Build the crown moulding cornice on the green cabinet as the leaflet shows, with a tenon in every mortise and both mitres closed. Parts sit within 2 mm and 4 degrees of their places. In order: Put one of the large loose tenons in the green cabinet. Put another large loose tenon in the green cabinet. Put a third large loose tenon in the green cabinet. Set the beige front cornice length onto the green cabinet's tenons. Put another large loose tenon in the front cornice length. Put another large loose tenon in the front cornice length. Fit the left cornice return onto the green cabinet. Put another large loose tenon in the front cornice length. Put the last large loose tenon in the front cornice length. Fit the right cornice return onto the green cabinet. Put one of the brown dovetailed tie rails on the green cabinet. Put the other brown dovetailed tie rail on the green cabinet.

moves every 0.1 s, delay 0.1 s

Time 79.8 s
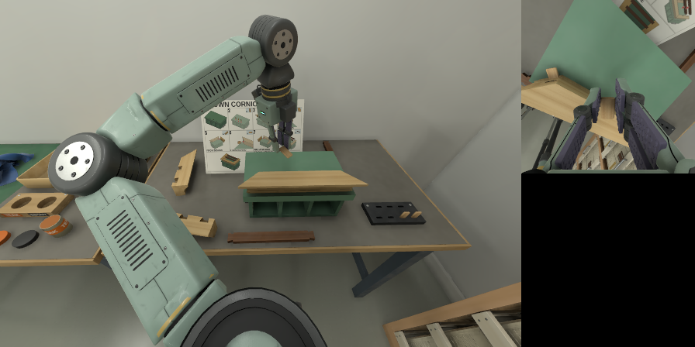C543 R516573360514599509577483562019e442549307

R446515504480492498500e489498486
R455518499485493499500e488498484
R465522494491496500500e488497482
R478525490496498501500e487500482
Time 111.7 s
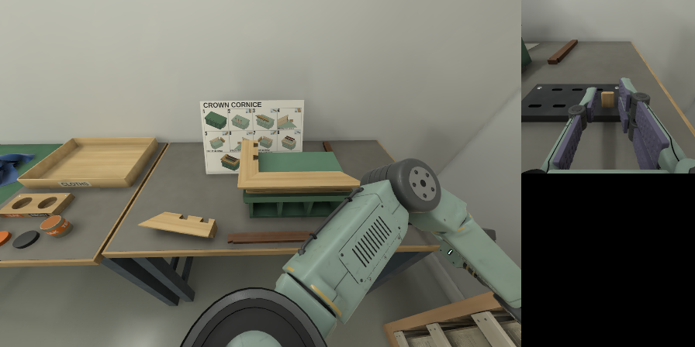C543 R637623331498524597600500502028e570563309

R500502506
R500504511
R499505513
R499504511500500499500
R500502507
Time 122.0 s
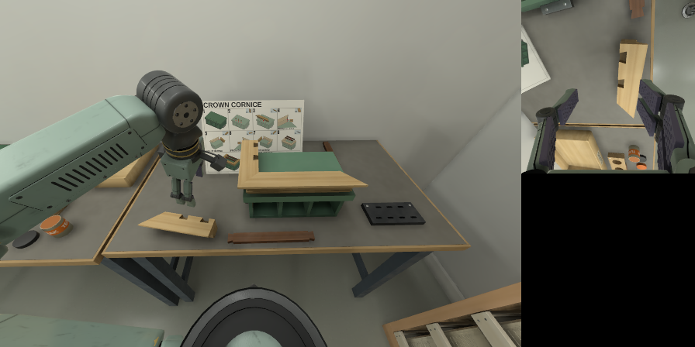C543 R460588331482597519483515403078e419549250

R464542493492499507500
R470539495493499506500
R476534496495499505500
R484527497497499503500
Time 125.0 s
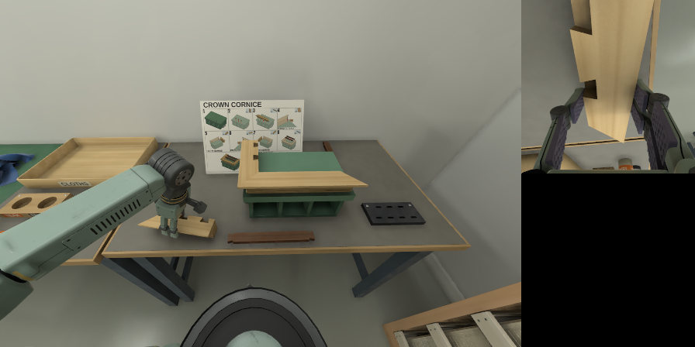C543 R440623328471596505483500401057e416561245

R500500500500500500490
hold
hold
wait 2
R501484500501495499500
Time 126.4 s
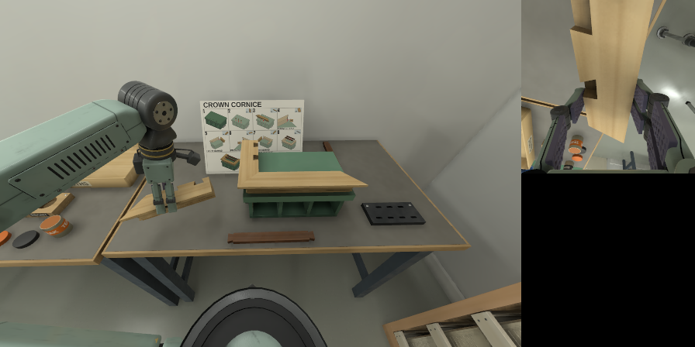C543 R444590327480598494539502408057e421545248

R531462510499473498500e506491534
R541468513499475499500e510489540
R547473516499477499500e514486543
R551480517499480499500e519482541
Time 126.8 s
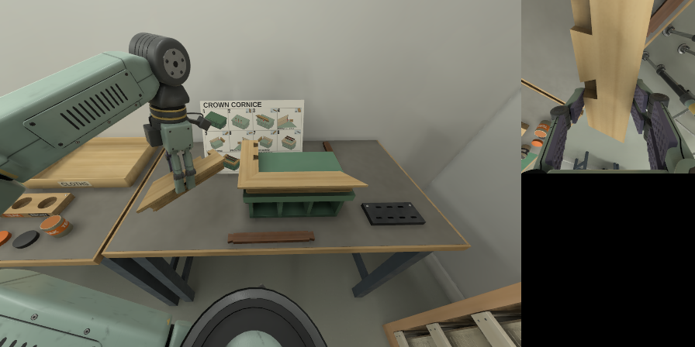C543 R458576332486598486569500428057e424539261

R554483519499482499500e521484542
R555488519499485500500e524485541
R555491519499486500500
R555493520499487500500e527490541
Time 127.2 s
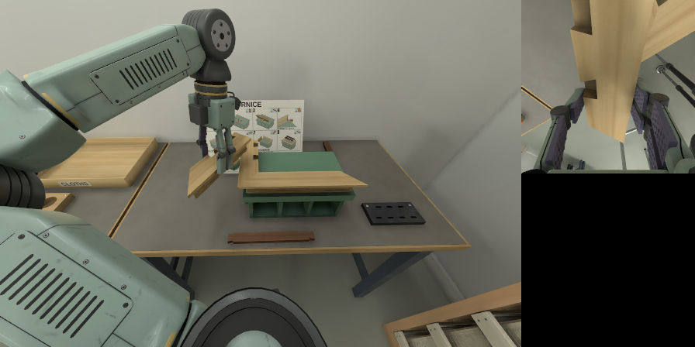C543 R480569339490598481585498447057e432532278

R555494520499488500500e527498543
R556496521499489500500e530500543
R555498520500490500500e531505543
R556499520500491500500e534505541
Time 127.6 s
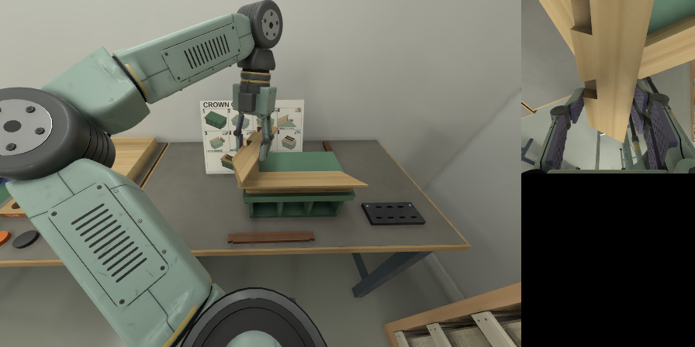C543 R503567348493597477593498462057e445530296

R556500521499492500500
R555500521499492500500
R556500520500491500500
R555501520500491500500
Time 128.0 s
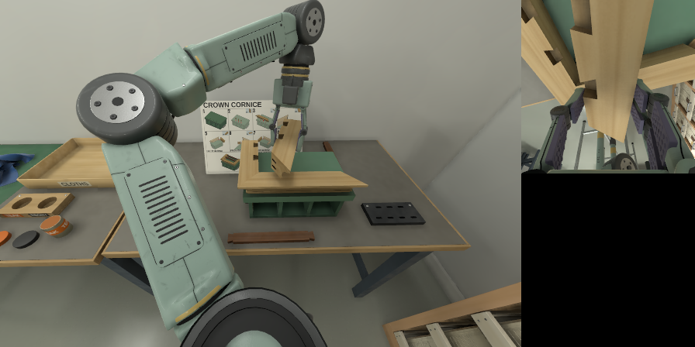C543 R526567356495597475597498474057e461530312

R554502520500492500500
R556502520500491500500
R556503520500491501500
R555504519499492501500
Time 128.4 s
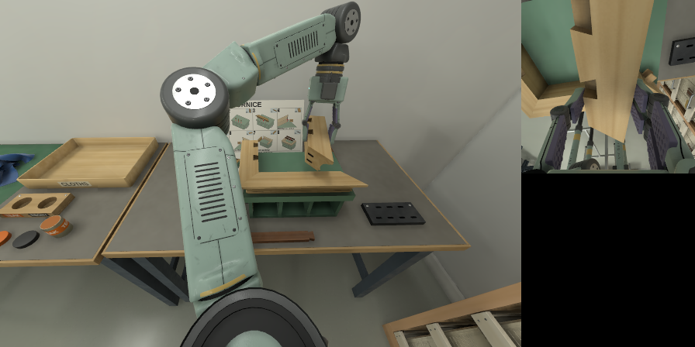C543 R549568364498596473599498487057e481531322

R554506519499492500500
R553510518499491500500
R547513515500492501500
R532518507500495501500
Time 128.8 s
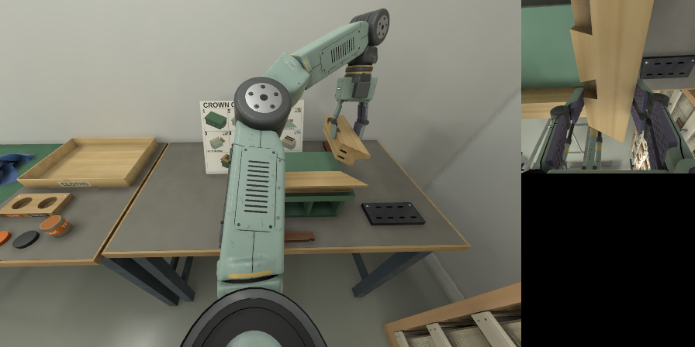C543 R571571371500595470600499499057e506536329

R516522500
R502527495
R496528493
R496527493
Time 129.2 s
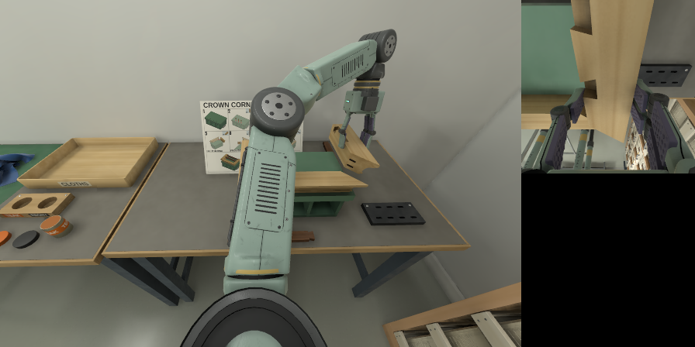C543 R578581371500596470600500502057e512541331

R496522495500499500500
R497512498
hold
R500499500
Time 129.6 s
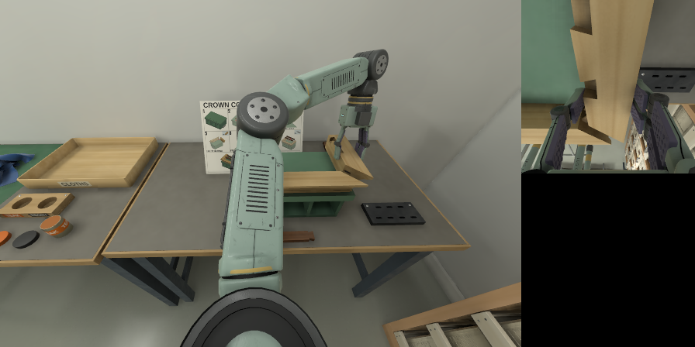C543 R576588369501595470600500503057e506543332

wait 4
R500500500
R499502499
R498504498500500499500
R497504498
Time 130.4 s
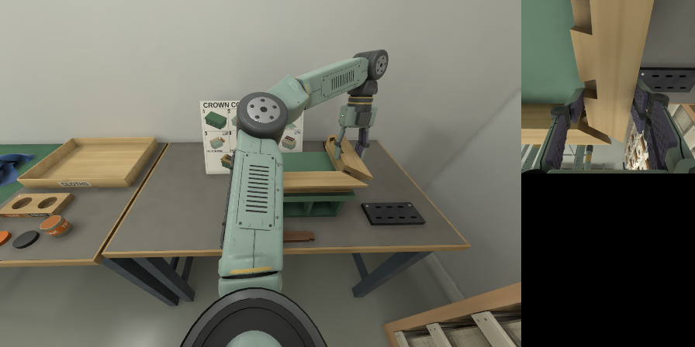C543 R576589369500596470600500503057e505543332

R497502497
R497500497
R497500497
R497500497
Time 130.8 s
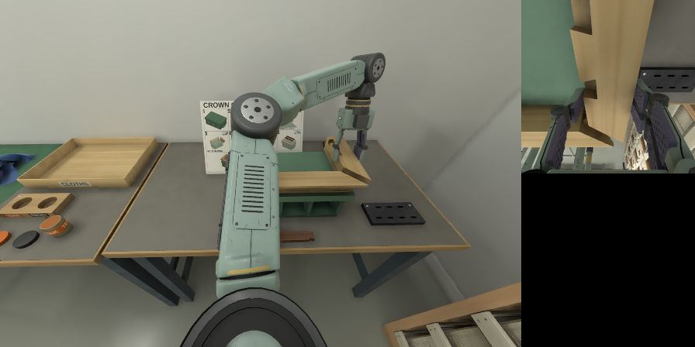C543 R575590368501596470600499503057e503543332

R497500497
R498500498
R498500497
R497500497
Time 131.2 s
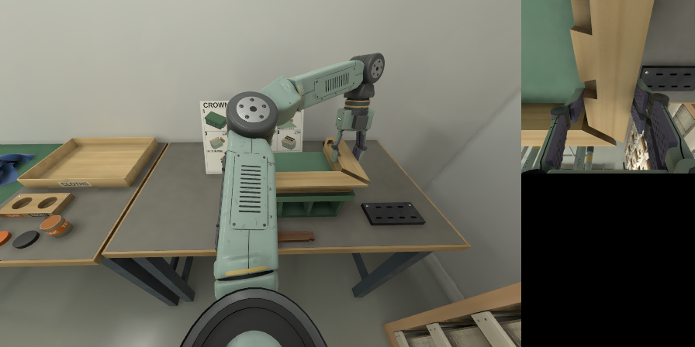C543 R574590367501595470600499503057e501543332

R496500496
R496500496
R496500496
R496500496
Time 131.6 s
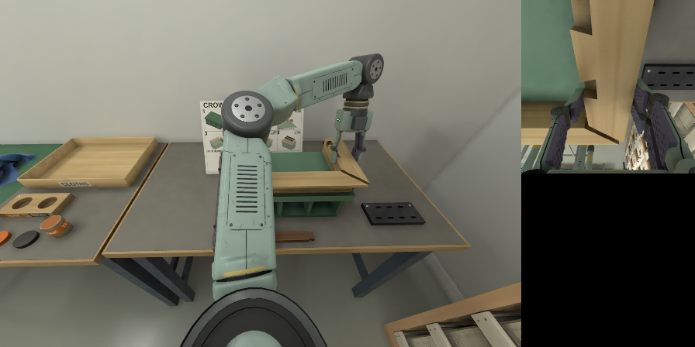C543 R573590365501595470600499503057e499542332

R496500496
R497500495
R498500496
hold
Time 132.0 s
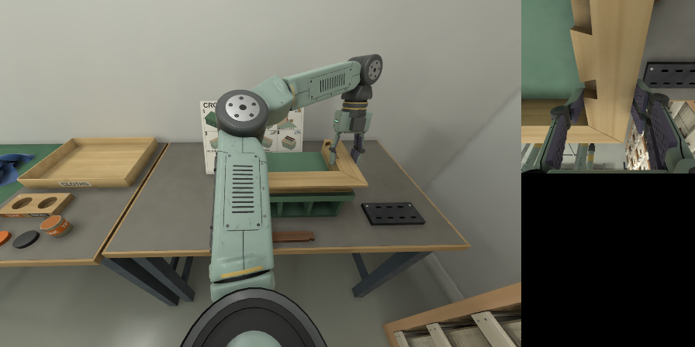C543 R571590364501595470600499503057e496542331

R500499500
hold
hold
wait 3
R500500500500500500515
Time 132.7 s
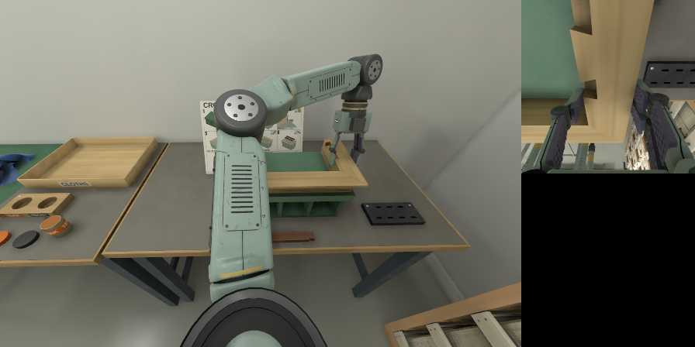C543 R571590364501596470600499503057e496542331

hold
hold
R500501500
hold
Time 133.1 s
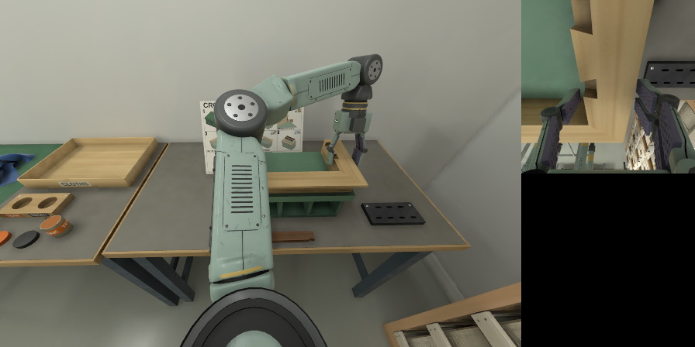C543 R571590364501596470600499503072e496542331

hold
hold
R500487502
R499474502502501500500
R494465495507504498500
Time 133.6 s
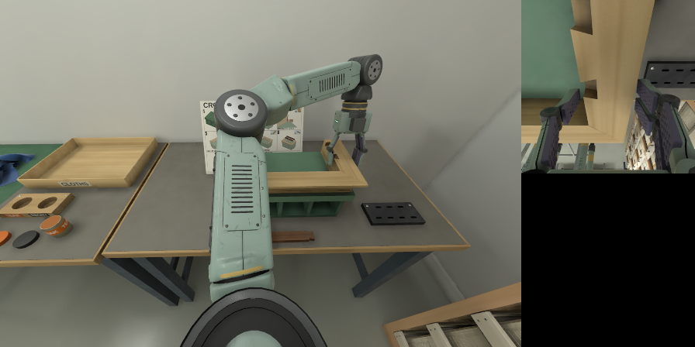C543 R571589364501595470600499503072e497541331

R488466486512508496500e471487489
R481467478517512495500e458496490
R477470472519515494500e452495486
R474481465516518496500e452495483
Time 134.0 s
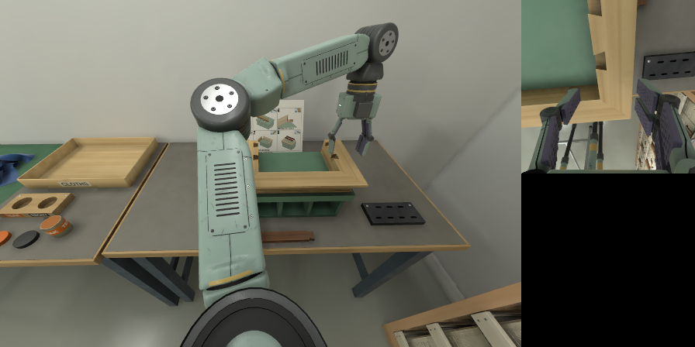C543 R567574359504599486600495492072e487536327

R472493458513522499476e456509489
R471505455509524501500e461519493
R471513454506524502500
R471517452503525503500
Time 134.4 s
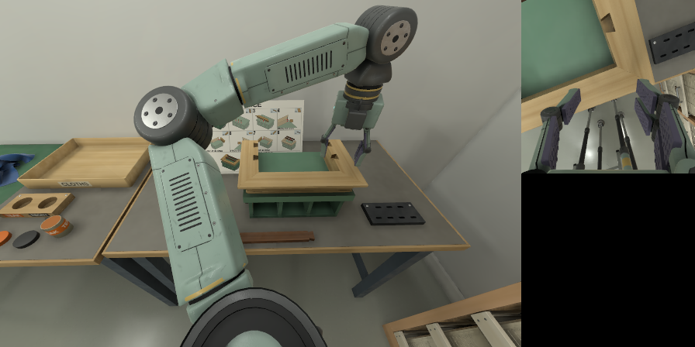C543 R554571341506600507591497459066e465540320

R471520453502525504500
R471524456501525506500
R470527459500525507500e474510487
R471530465498526507500e476511487
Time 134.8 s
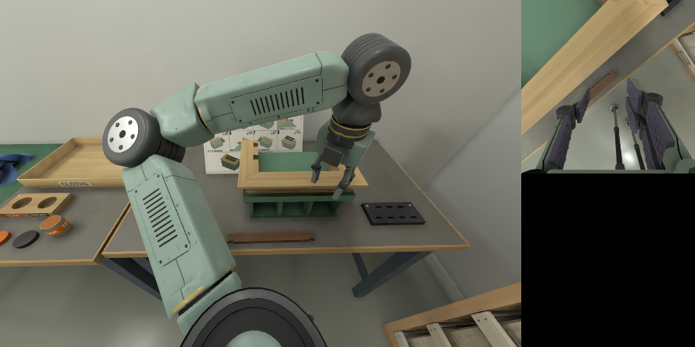C543 R544578324504599510574504433048e456545317

R471533473497526508500e477510486
R470537485496526509500e479509485
R470539495495525510500e481504483
R472541507493523510500e487507489
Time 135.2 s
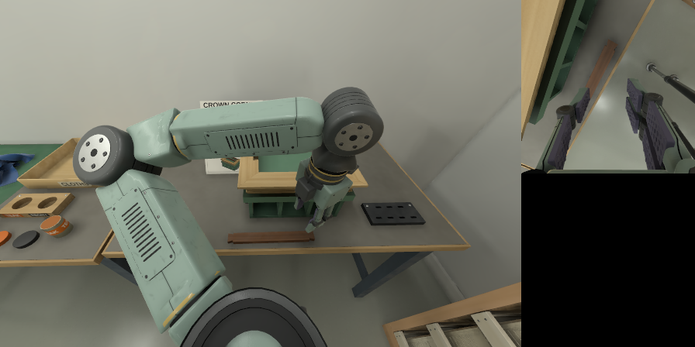C543 R532591313496600508544509411048e446549311

R474544516492521511500e492503493
R478542519493518509500e496506498
R481537516495515508500
R486531511496511505500
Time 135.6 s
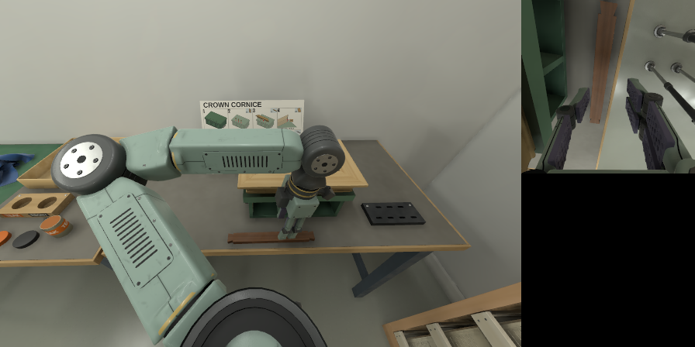C543 R521609318483599501515503401048e441551307

R491525507498506503500
R496514503499503501500
hold
hold
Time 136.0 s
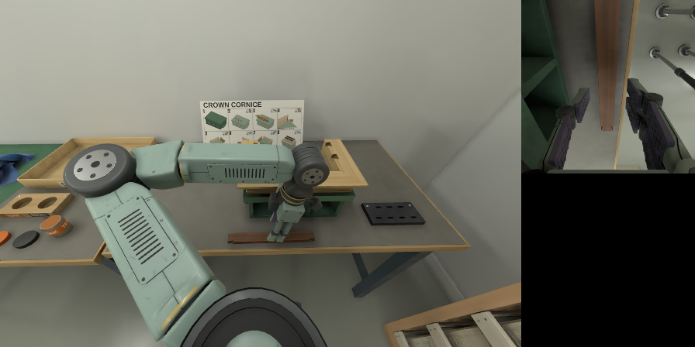C543 R517619321478598499503500400048e440556309

hold
hold
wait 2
R499509501
R498518501500499500500
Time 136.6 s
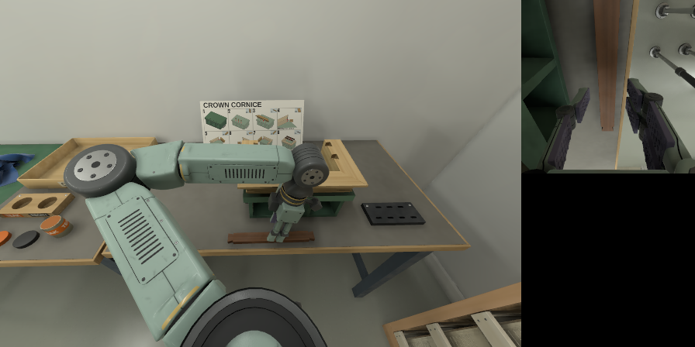C543 R517620321478598499503500400048e440556309

R498523500
R498522500
R498518500
R498514500
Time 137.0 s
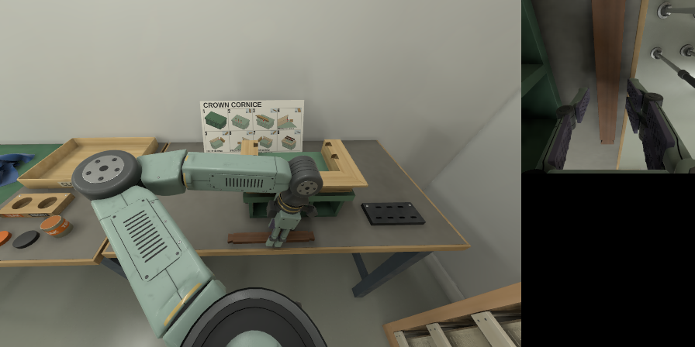C543 R516629321478598499504500400048e440560309

hold
R500502500501500500500
hold
R500500500500500500460
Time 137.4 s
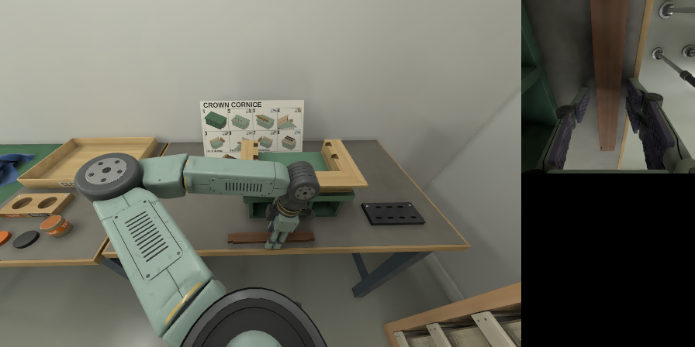C543 R515631321478598500504500400048e440562309

R500500500500500500460
R500500500500500500460
R500500500500500500460
R500500500500500500466
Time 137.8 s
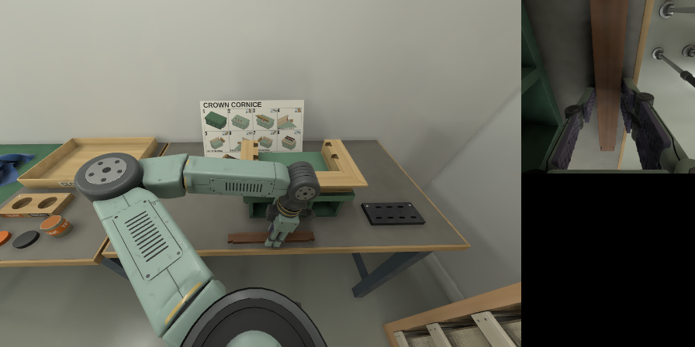C543 R515631321478598499504500400030e440562309

hold
hold
hold
hold
